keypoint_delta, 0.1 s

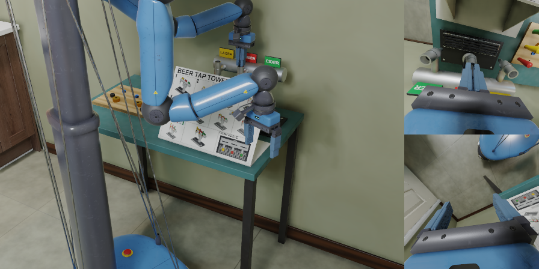R 176 739 1197, 2 100 0, -64 1 76, 94. L 153 689 1762, 0 100 0, -87 0 49, 8. Base. Camera 969, 0 50 86, 100 1 0

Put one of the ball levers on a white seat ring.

R500500500 L500500500479499512521499488 B500500500
